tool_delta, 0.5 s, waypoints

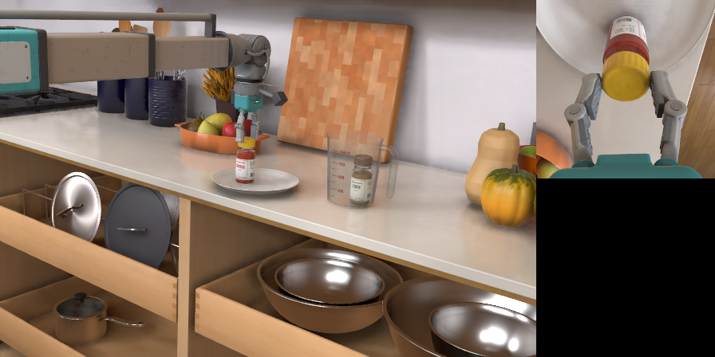R -33 303 1473, 0 100 -1, -62 -1 -78, 38. Camera 417, 1 26 97, 100 -5 0

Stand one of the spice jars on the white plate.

R500501501500500500532
